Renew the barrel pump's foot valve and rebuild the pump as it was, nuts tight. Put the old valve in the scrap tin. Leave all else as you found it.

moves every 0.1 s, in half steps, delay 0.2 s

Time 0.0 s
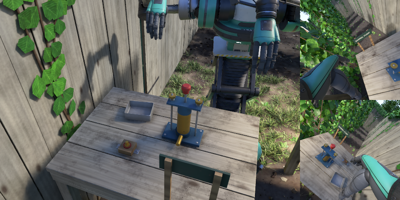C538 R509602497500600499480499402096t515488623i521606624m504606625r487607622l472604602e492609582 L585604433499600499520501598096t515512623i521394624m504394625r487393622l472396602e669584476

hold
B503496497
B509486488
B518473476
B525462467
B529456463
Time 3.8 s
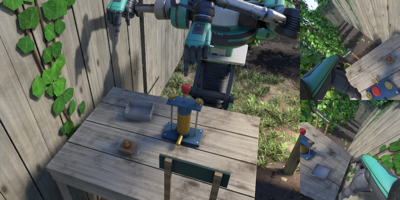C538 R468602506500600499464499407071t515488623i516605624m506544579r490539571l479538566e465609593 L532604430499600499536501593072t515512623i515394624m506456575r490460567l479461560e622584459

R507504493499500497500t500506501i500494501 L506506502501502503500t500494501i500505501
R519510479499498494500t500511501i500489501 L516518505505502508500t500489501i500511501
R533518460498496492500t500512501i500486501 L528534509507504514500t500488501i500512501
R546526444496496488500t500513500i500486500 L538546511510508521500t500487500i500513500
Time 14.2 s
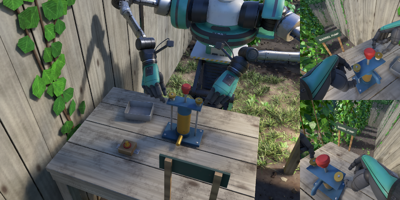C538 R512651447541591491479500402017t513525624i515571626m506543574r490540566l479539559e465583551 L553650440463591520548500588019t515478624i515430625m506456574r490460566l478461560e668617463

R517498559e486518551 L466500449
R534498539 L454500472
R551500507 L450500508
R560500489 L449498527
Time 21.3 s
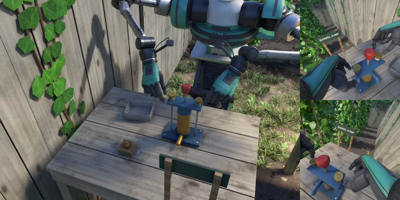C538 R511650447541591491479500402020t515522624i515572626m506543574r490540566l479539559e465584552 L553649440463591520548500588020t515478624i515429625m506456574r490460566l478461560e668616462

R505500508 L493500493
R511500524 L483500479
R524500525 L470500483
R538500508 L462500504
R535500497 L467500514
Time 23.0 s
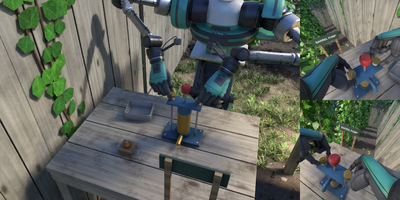C538 R519650450541591491479500402013t515526624i515565625m506543574r490540566l479539559e466582551 L545649439463591520548500588016t515475624i516433626m506456574r490460566l478461560e660617459

Rm500500497r500500497 Lt500491498i501508498m500500497r500500497l501499497
Rm500500497r500500497l500500498 Lm500500497r500500497l501499498
Rm500500497r500500497l500500498 Lm500500497l500500498
Lm500500497r500500497l500500498
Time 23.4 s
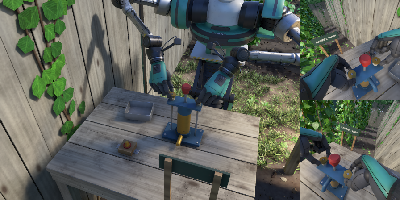C538 R519650450541591491479500402012t515527624i515565625m506544570r490540561l479540555e466582551 L545649439463591520548500588013t516473624i516434625m506456571r490460563l479461557e660617459

R500490500m500500497r500501497l500501498 L499490502
R500472500 L499474502m500500497r500499497l500499498
R487462506m500500497l500501498 L515462495
R461460515 L540460486m500500497r500499498l500499498
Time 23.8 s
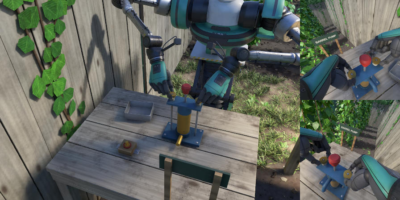C538 R519649450541591491479500402012t515527624i515565625m506544566r490540558l479540553e466582551 L545649439463591520548500588013t515473624i516434625m506456567r490460560l479460554e660617459

R444486523m500501498r500501499l500501499 L557484478
R440526523 L559528479502500501500
R454566516e488540518 L546566484m500499498r500499499l500499499
R478590505r499502499e495520492 L523590491
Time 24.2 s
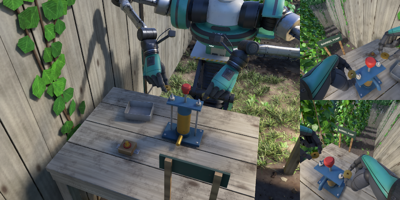C538 R510644453541591491479500402013t515527624i515565625m506544563r490541556l478541551e463585560 L554643436463591520548501588013t515473624i516434625m506456564r490459557l478459552e669615463

R491600499e503502469 L507600497
R495602497e508494455 L503602499i501508498r499499499
R496602500e507504452 L503602499
R494600501e505518456 L502600501
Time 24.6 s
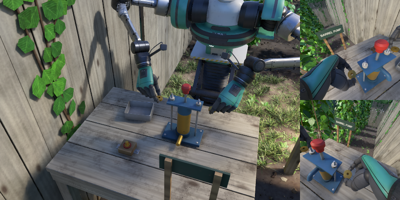C538 R505661454541591491479500402013t515527624i515565625m506545563r490543556l478542551e463588558 L559660434463590520548500588014t515473624i516434625m506455562r490458556l478458551e672620465

R496590502e502534463 L503590502e494528506
R497568501e498538477 L502568501e498510503
R498550499e499530483 L500550500e492516505
R497548501499502502500e506522473 L502548501
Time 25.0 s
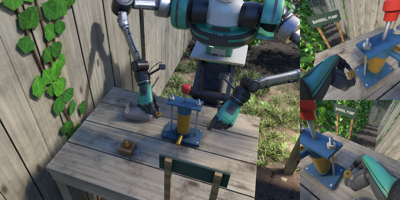C538 R504683454542591492479501402013t515527624i515565625m506545563r490543556l478542551e464591548 L559682434463590521548500588014t515473624i516434625m506455562r490458556l478458551e671627467

R498542499e510504470 L502544501
R499532497e511500472 L500534500
R499524497e512496470 L500526500
R501528503e515496467 L502528501
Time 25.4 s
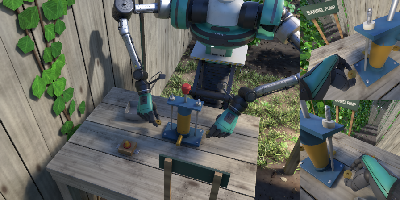C538 R504693454541591491479500402013t515527624i515565625m506545563r490543556l478542551e465595542 L559693434463590521548500588014t515473624i516434625m506455562r490458556l478458551e670631468

R500522500e514492471 L500524500
R500516500e512490477 L500518500
R502514504500500500500e510496480 L501518503
R502504501e505494492
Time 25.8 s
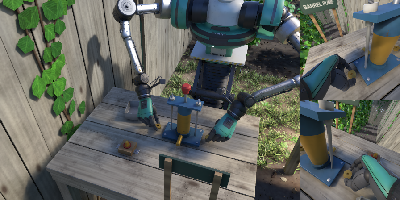C538 R504699454541591491479500402013t515527624i515565625m506545563r490543556l478542551e468594536 L559698434463590520548500588014t515473624i516434625m506455562r490457556l478458551e668633468

Re502498497
hold
hold
hold
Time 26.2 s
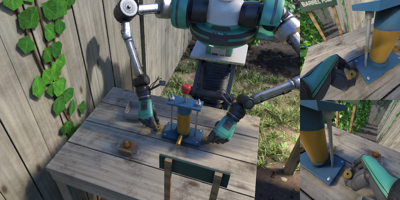C538 R504701454541591491479500402013t515527624i515565625m506545563r490543556l478542551e470594533 L559701434463590520548500588014t515473624i516434625m506455562r490458556l478458551e668634469

L501498498
L501498498
L501498498
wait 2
Rt500508499 Lt501492498i501507498
Rt500503499i501496499 Lt500496499i500503499
Rt500499500i500501500 Lt500501500i500499500
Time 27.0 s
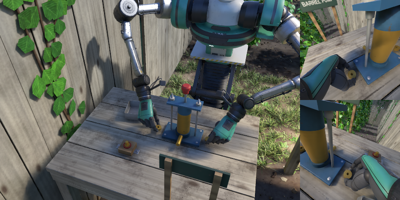C538 R504701454541591491479500402013t515527624i515565625m506545563r490543556l478542551e470594533 L559700434463591520548500588014t515473624i516434625m506455562r490458556l478458551e668634469

R500500500 Li500499500
Rt501499500i500502500 Lt500502500i500499500
Rt500498500i500502500 Lt500502500i500498500
Rt500496500i500504500 Lt500502500
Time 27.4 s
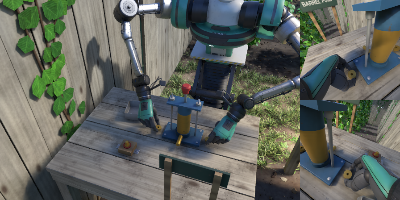C538 R504701454541591491479500402015t515525624i515567625m506545563r490543556l478542551e470594533 L559700434463591520548500588016t515475624i515432625m506455562r490458556l478458551e668634469

Rt500497500i500504500m500500502r500499501l500499501 Lt500502500i500498500m500501503r500501502l500501502
Rm500499506r500499502 Lt500502500i500498500m500501506r500501504l500501503
Rr500498506l501498505 Lr501503505l501502505
Rm500500506r500499504l501499504 Lm500500506r500501506l501501503
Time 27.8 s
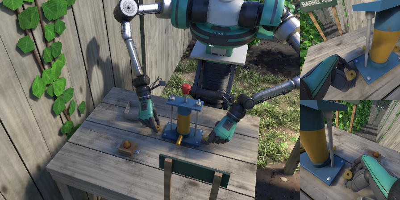C538 R504701454541591491479500402020t515522624i515570625m506545563r490543556l478542551e470594533 L559700434463590520548500588019t515476624i515430625m506455563r490458556l478458551e668634469

R500490500m500500506r500497504l500500504 L500490500m500500506l501502504
R498478499m500500502r500498503l500499504 L500476500m500500505r500499503l501501504
R500468500m500500502r500499503l501499504 L502466501m500500502r500500502
R500464500m500500502e494480517 L502464501m500500502r500500502l500500502
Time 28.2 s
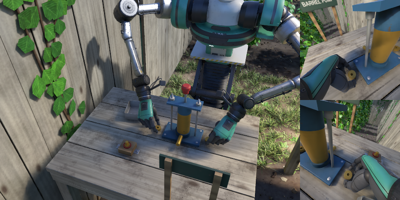C538 R504700454541591491479500402021t515522624i515572625m506544572r490540562l478540556e470592534 L559699434463590520548500588020t515478624i515428625m506457572r490460563l479461557e668633468

R500470500r500501502e496486517 L500470500m500500501
R500480500e499486509 L500480500
R502492501e501492503 L500490500
R501494498r500501501e500498500
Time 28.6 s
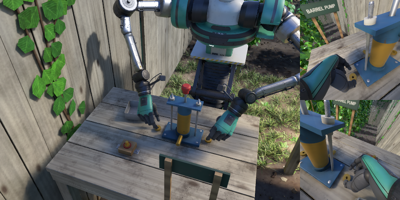C538 R504693454541591491479500402021t515522624i515572625m507543574r490539564l479539559e469589536 L559693434463591520548500588020t515478624i515428625m506457574r490460566l478461560e670631468

hold
R500498500498500499500r500500501
hold
hold
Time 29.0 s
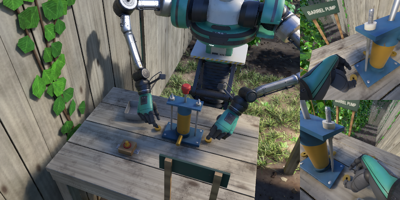C538 R504692454541591491479500402021t515522624i515572625m507543574r490540566l479539559e469588536 L559691433463590520548500588020t515478624i515428625m506457574r490460566l478461560e670630468

hold
hold
Li500499500
Lt500506501i499493501
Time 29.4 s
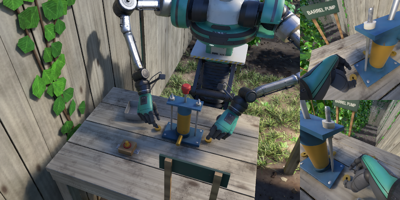C538 R504692454541591491479500402021t515522624i515572625m507543574r490540566l479539560e469588537 L559692434463590520548500588020t515478624i515428625m506457574r490460566l478461560e670630468

Lt500517502i499482502
Lt500527500i500475500
Lt501527498i501475497
Lt501519497i501484497
Lt500509498
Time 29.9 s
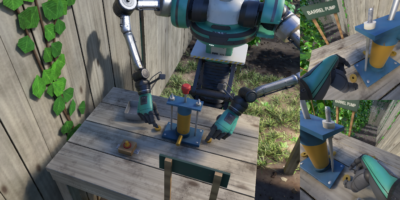C538 R504692454541591491479500402021t515522624i515572625m507543574r490540566l479539559e469588537 L559692434463591520548500588052t515499626i515406626m506457574r490460566l478461560e670630468

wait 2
Ri500501500
Rt500495501i499507501
Rt500484502i499518502
Rt500473500i500527499
